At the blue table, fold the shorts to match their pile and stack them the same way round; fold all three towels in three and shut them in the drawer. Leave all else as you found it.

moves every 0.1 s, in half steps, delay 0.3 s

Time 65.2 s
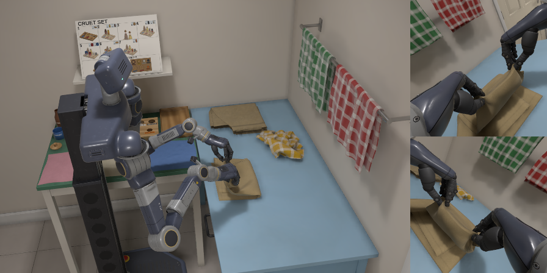C535 R511808609526592530581462546000t518539624i522553627m502548625r488547621l473549610e444792512 L506808644532592477410538523001t515461624i523446627m504444625r487453622l472451609e398805655

R480540499505500491500e459502494 L478542499500500490500
R486528500505500495500e477500494 L486528500499502494500
R492514501 L494514501
R496504499 L496504499500500500500
hold
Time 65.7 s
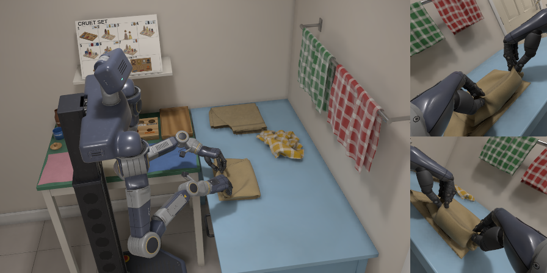C535 R504821608536586536576451543000t518539624i522553627m502548625r488547621l473549610e428795510 L499821643543586475415549522001t515461624i523446627m504444625r487453622l472451609e392800625

hold
R498500500
hold
Rt502535481i496474487r500501500 Lt505465482i496527488r500499500
R496498499498500502500t500522490i498487495m502499498r500505501l497508502 L496498501502500502500t503479491i497514495m501501498r499491501l498492502
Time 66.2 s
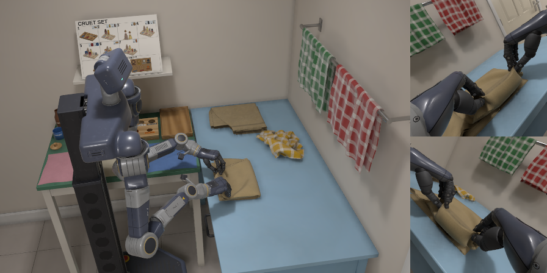C535 R503823608536586537576450542000t518539624i522553627m502548625r488547621l473549610e426795510 L499823643544586474416550522001t515461624i523446627m504444625r487453622l472451609e391799623

R492498499495500505500t497494500i499512501m501519502r498526503l496520502 L492498501501500506500t500508500i499491500m500484500r499476502l497477503
R488498500495500507500t497473501i499529500m499533501r499531501l500533500 L490498498501500508500t500527500i500473499m500478500r500470501l500467500
R488496500497500508500t497467501i499527499m501528500r500530499 L490498498503500509500t501531500i500473498m500481500r500474499l502474498
R490496500497500508500t499473499i499518497m502516498r501515498l502514498 L488498498503500509500t500524500m500485500r502486498
R490498498495500507500t499490499i499507498m502508499r501507499l502507498 L488498498503500509500t500509500i500491499r501492498l502494499
R488498500495500507500t500499500l501504499 L490498498503500509500i500497500
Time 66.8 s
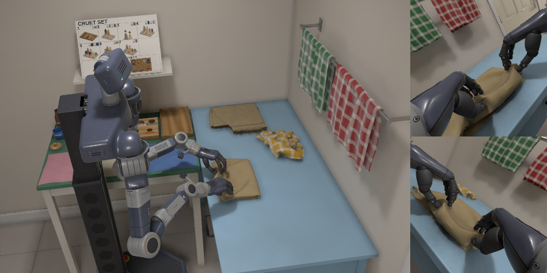C535 R502823608532588534578455544033t516525625i522573628m502572627r486573623l470576612e428794509 L497823643540588475414545522033t515476624i521429627m504426625r486426624l470423611e391799624

R490498500495500507500i500501500m500502500 L490496498503500509500t500499500
R490498500495500507500r500501500 L490498498501500508500
R490498500495500507500 L490498498501500508500
R490498498495500507500 L490498498503500509500
R490498498496500510500 L490498498503500509500
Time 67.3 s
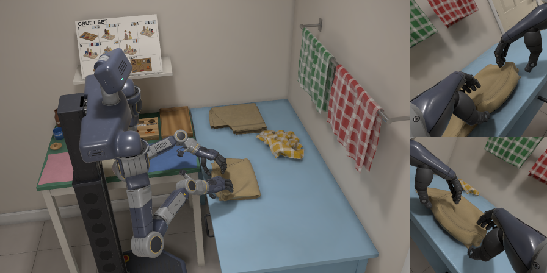C535 R499823608525592530581463546060t515509625i521584625m504584625r488584622l472587609e432793509 L494822642532592478410537523060t515491624i521415626m504416625r487415621l473413609e391799624

R488498500496500510500 L490498498503500509500
R488498500495500507500 L490498498502500510500
R490496500495500507500 L490498498503500509500
R490496500495500507500 L490498498501500508500
L492498499
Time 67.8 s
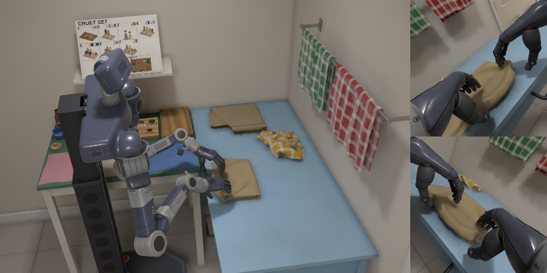C535 R496822607518595526583471547060t515509625i521584625m504584625r487585622l472587609e435793509 L492822642524595480407529524060t515491624i521415626m504416625r487415621l473413610e391800625

hold
R498500500
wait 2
R512492502499500506500 L512490502501500506500
R521484505496502514500 L522484501500500514500
R525484510493502519500 L524486504501500520500
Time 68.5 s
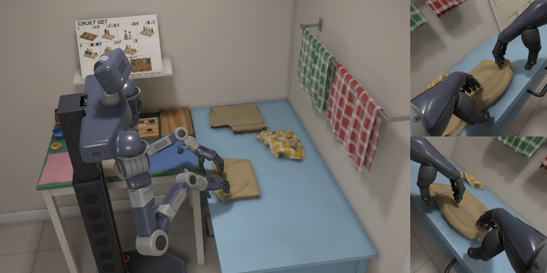C535 R495822607514596524585476548060t515509625i521584625m504584625r487585622l472587609e436794510 L490822642520596480406524524060t515491624i521415626m504416625r487415621l473413610e391800627

R525486510493500521500 L521488505501498522500
R525486508494502523500 L524488504500498524500
R525488506494502525500 L528488502500498528500
R525490506491502529500 L528488502500496528500
R523492506491502529500 L524490500500496528500
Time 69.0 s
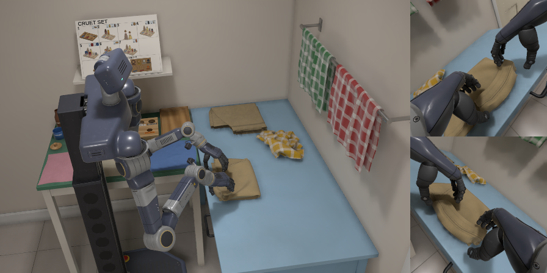C535 R500819609501598519587490548060t515509625i521584625m504584625r487585622l472587609e443796518 L495819642506598482403510524060t515491624i521415626m504416625r487415621l473413610e398805656

R517496505492502527500 L518496501500498528500
R508504501495502521500 L510502502498498524500
R502516500496502515500 L504514501500498516500
R498534500 L498534500
R494540499 L490540498
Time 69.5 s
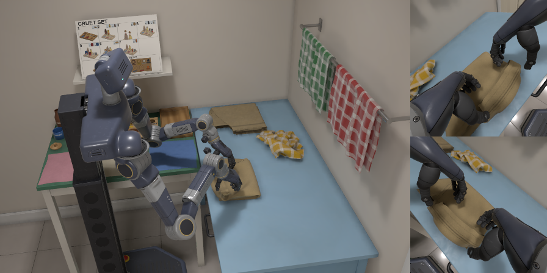C535 R505817610475596512587517546060t515509625i521584625m504584625r487585622l472587609e462789524 L501817643479596482404483522060t515491624i521415626m504416625r487415621l473413610e420795684

R478524497 L476524496500500500500
R460506494 L460506494
R447500492e465516490 L446502494
R441500491e461518490 L441502491
R443500491e460518494 L443500491
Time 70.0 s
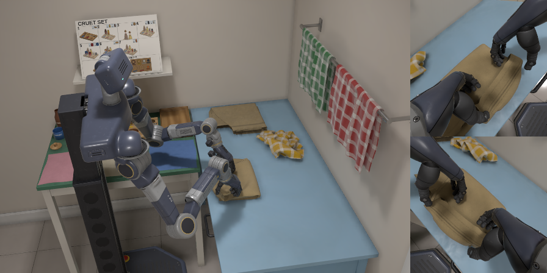C535 R504825610468594511586524545060t515509625i521584625m504584625r487585622l472587609e461790526 L499824643472594481405476521060t515491624i521415626m504416625r487415621l473413610e420795682

R447502492e460516496 L447500492e455518463
R451502492 L451500492
R451500492 L450500494
R450498494 L451500492
R452498495 L453498493
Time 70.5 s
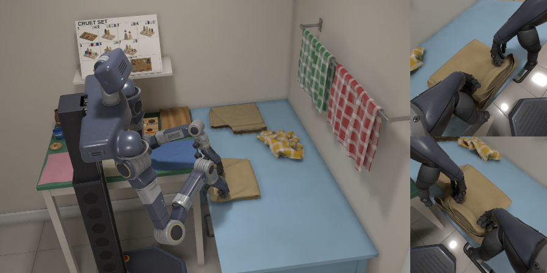C535 R489825608469594511586523545060t515509625i521584625m504584625r487585622l472587609e449796524 L485825641472594481405476521060t515491624i521415626m504416625r487415621l473413610e405802672

R455498493 L457496493e481496361
R459494492 L459494492e484486392
R468478495 L464480494
R478460497 L476462498
R488452500 L490452500
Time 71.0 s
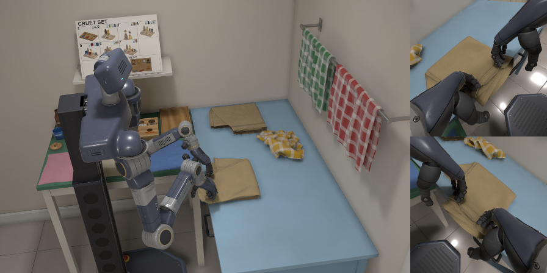C535 R476825607469594511586523545060t515509625i521584625m504584625r487585622l472587609e439799522 L472824639473594481405477521060t515491624i521415626m504416625r487415621l473413610e395804641

R496450501 L496450501
R504454503 L501456504
R512458502 L510460504
R522458503 L520460501
R530458503 L530458501
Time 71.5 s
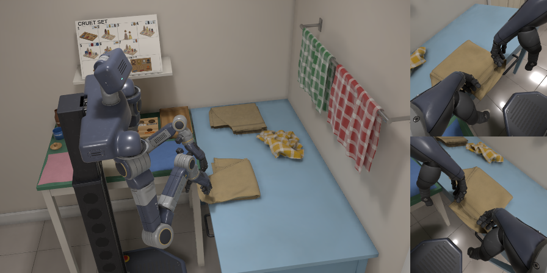C535 R471814606469594511586524545060t515509625i521584625m504584625r487585622l472587609e440799525 L467814638472594482405476521060t515491624i521415626m504416625r487415621l473413610e396805648

R530466503 L530464503
R524476504 L524474502
R512488502 L512486500
hold
hold
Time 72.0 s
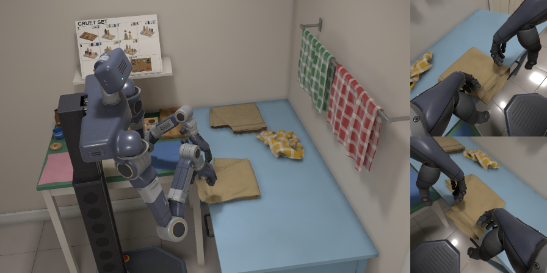C535 R479803607468594510586524545060t515509625i521584625m504584625r487585622l472587609e455794529 L474803639472594482405476521060t515491624i521415626m504416625r487415621l473413610e411798680

hold
L500500500
R504500501500502500500t500504500i500495500m500495500r500495500l500495500 L505500505t500495500i500504500m500505500r500505500l500504500
R519498505498506500500 L518500513502500498500
R537500508496508497500t500504500 L535500522505500497500i500504500l500503500
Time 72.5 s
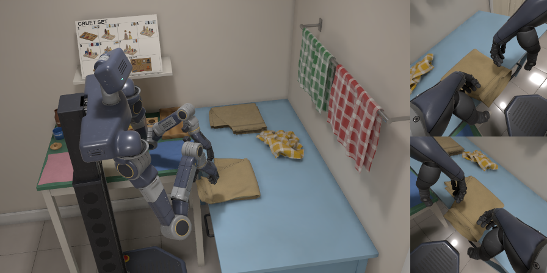C535 R480802607468594511586524545060t515509625i521584625m504584625r487585622l472587609e456794529 L475802639472594481405476521060t515491624i521415626m504416625r487415621l473413610e412798681

R555504513495512495500t500506500i500497500e539478508 L550504528507498495500t500493500i500503500l500501500
R565506514493516493500t500501500i500499500e543476511 L560506534507498495500t500499500r500501500
R567508514493516493500e538478514 L563508534507498495500i500501500
R565510514495516493500t500499500i500501500e532480517 L561510534507498493500
R563512514495516493500e529480519 L560512532507498493500
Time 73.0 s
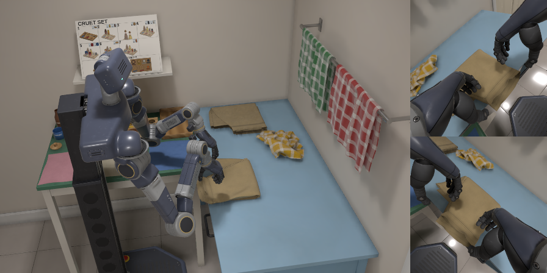C535 R488803609470595510589524538050t515514625i521579625m504580625r488580622l472582609e462791530 L483802644474595484405477520050t515485624i521420626m504420625r487419621l473417610e417795685

R563514512493516493500 L560514530507498493500
R565516512493518493500 L561516526507498493500
R563516512493518493500 L561518526509498493500e530478513
R563518514495516493500 L559518523509500493500
R563520514495514493500 L559518521507500495500
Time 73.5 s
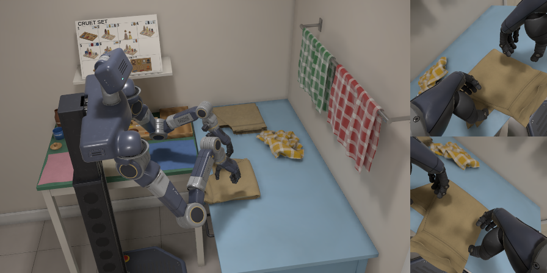C535 R507806613477597507595521523050t515514625i521579625m504579625r487580622l472582609e471785535 L501806653478597490403480517050t515485624i521421626m504420625r487420621l473418610e425789690

R563520514495512493500 L562520520505498495500
R567520512497508495500e523476524 L566522518
R573524513e525472524 L572526519
R573530513e520476527 L572530519
R565536512e514482528 L564536516
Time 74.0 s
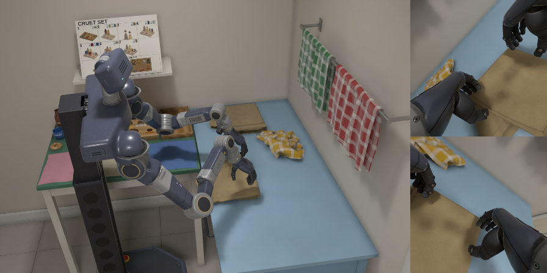C535 R525812616483598504598517508050t515514625i521579625m504579625r487580622l472582609e478780542 L519811660483598496403483515050t515485624i521421626m504420625r487420621l473418610e434784691

R547540507e508490524 L547540511
R524548504e498502516 L523548506
R506552501e491510509 L506552499
R498546500 L498546498
R498532498 L498534498
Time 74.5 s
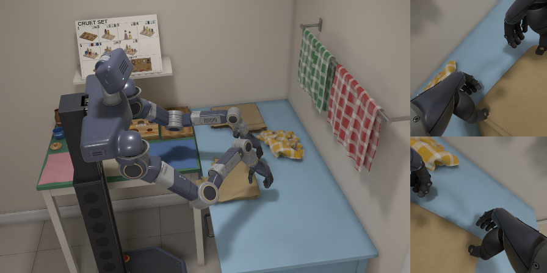C535 R544821620483599504598516506050t515514625i521579625m504579625r487580622l472582609e483774550 L537821665483598497403484515050t515485624i521421626m504420625r487420621l473418610e445777688

R498516498 L498516500
hold
R496502499
hold
Rt500505499i500495500m500496500r500495500l500496500 L496502499t500495500i500505500m500504501r500505500l500503500
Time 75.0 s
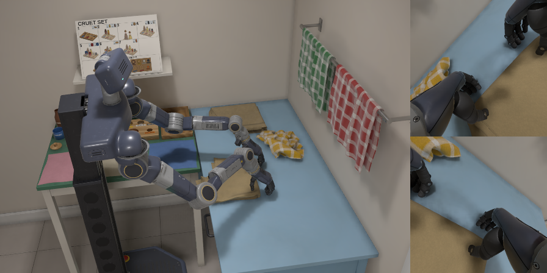C535 R545831620484599504599516506050t515514625i521579625m504579625r487580622l472582609e481776551 L539831665484599497402485515049t515486624i521421626m504421625r487420621l473418610e445779686

R494500499t500505500 L494500501
R490500498i500495500m500495500r500495500l500496500 L490500500i500506500m500505500r500505500l500503500
R490500498t500504500i500495500m500496500r500494500l500496500 L490500500502500502500t500496500i500506500m500505500r500505500l500503500
R492498499499500504500t500504500i500495500m500496500r500494500l500495500 L490500498501500504500t500496500i500506500m500505500r500505500l500503500
R492498499501500506500t500504500i500495500m500496500r500494500l500496500 L492500499501500504500t500496500i500506500m500505500r500505500l500503500
R494500499501500504500t500504500i500495500m500496500r500494500l500495500 L494500499501500504500t500496500i500506500m500505500r500505500l500503500
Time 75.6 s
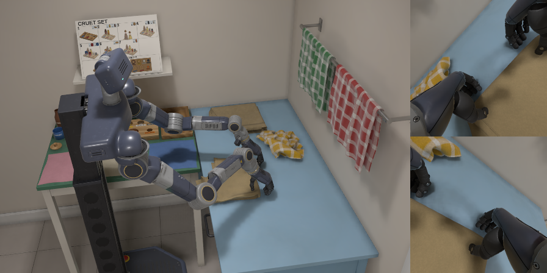C535 R544831620484599504599516506042t515518624i521574625m504575625r488575622l472578609e480777551 L538831665484599497402485515041t515482624i521426626m504425625r488425621l473421610e444780686

R492500497499500504500t500504500i500495500m500496500r500494500l500495500 L492500501501500506500t500496500i500506500m500505500r500505500l500503500
R492498499499500506500t500504500i500495500m500496500r500494500l500495500 L492498501501500508500t500496500i500506500m500505500r500505500l500503500
R494498499499500508500t499504500i500495500m500496500r500494500l500495500 L494498501501500508500t500496500i500507499m500505500r500505500l500504500
R494500499498500510500t499504500i500495500m500496500r500494500l500495500 L494500499501500508500t500496500i500507499m500505500r500505500l500504500
R492500499500500510500t499505500i500495500m500496500r500494500l500494500 L494500499500500510500t499496500i500507499m500505500r500505500l500504500
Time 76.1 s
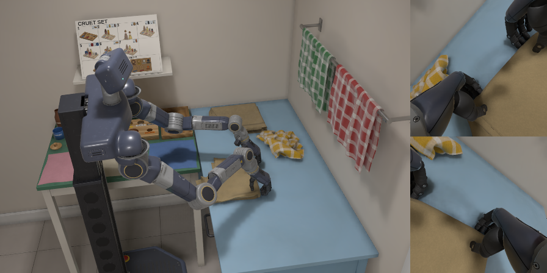C535 R543831620480598504598520506028t516524624i521566625m504568625r488566622l472570609e481777551 L536831665479598498403480515027t515476624i521435626m504433625r488433621l472425610e445779686

R492500497500500512500t500505500i500494500m500496500r500494499l500494500 L492500501502500512500t499495500i500506500m500505500r500505500l500505500
R494502497498500516500t500506500i500494500m500496501r500493499l500494500 L492500501504500515500t499494500i500507500m500505500r500505500l500505500
R496502497497500518500t500507499i500493499m500496500r500494499l501494500 L494500501503500519500t500494500i499508500m500506500r500505500l500506500
R496502497498500524500t500508499i500492499m500495500r500494500l501494500 L496502501503500523500t500493499i499509498m500506499r500505500l500506500
R496502497498500524500t500503499i500492499m500494500r500494500l500494500 L496502499503500523500t499492499i499510497m500506499r500505500l500506500
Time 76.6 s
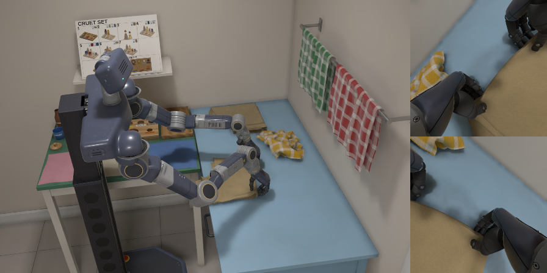C535 R541831620471596504595529506018t515528625i521560626m504562625r487557622l472562609e482775553 L535831665470595499406471514016t515472625i522441626m504441626r488441622l472432610e449776685

R494500497500500514500i500492499m500495500r500494500l500494500 L496500499504500515500t499492499i500504498m500506499r500505500l500506500
Ri500492498m500494499l500495500 Lt499497499i500503499m500506500r500505500l500506500
R496500497500500500500m500494499 Lt499495499m500504499r500504500l500507500
Ri499494498m500495500 L496498499500500500500t500483495i499510497m501504497r500503500l501508499
Rm500495500 Lt502469488i498517493m501507495
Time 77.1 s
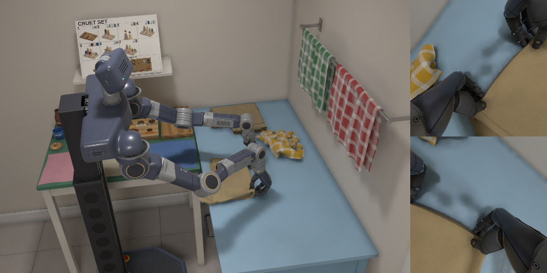C535 R540831620453588502588546506011t516529625i522554627m504555626r487549622l472552610e485769560 L533831666453588501412453513006t516469625i521447626m504448626r487449622l472441610e457769681

Rt500510498m500499499 Lt504458479i497524489m501511493
Rt501525492i498488495m500495496 Lt504461480i498523489l500501500
Rt503537485i498481492m501492495
Rt504540481i498478489m501490494 Lt505461480i497524489m501512494
hold
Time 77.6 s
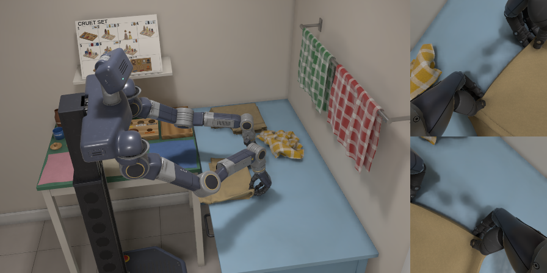C535 R539831620453588502588547506007t516528625i521550626m504550626r487547622l472549610e485769560 L533831666453588502413453513002t516465625i521447626m504448626r487453622l473451609e458769681

Rt504540481m500489494 Lm503513494
Ri498477488 Lt504460479i497524488
R496494497m499488494 L496496499500500498500m502513493
R494482497501500496500 L494482499499500496500t503459479
R492466499501500492500 L492468499499500492500
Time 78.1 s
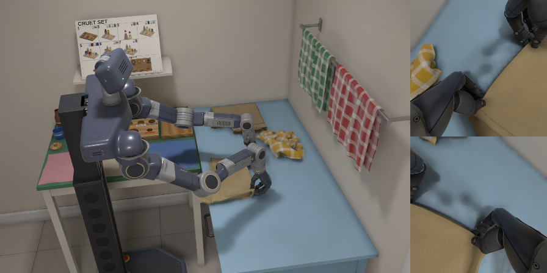C535 R539831620453588502588547506002t516533625i521550626m506551625r487547622l472549610e485769560 L533831666453588502413453513001t517465625i522448626m506449626r487453622l472451609e458769681

R490452498500500488500t504539480 L490452498498500488500e477506529
R488444498500500486500e504498472 L488444498498502486500e475504531
R488442498500500484500 L486442498498500486500
R490446498502500486500 L490446498498500488500
R492460497502500490500 L492458499498500490500
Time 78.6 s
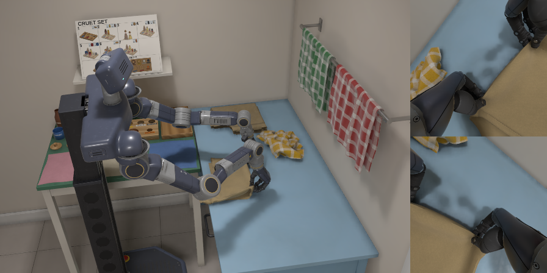C535 R539825620458591503591542505002t516534625i521551626m505551626r487547622l472549610e484771556 L532825666458591501410459513000t517464625i521447626m502450626r487453622l472451609e454771685

R494474497m500487493 L494474499499500494500
R496488497500500498500 L496488497
hold
hold
R498498500
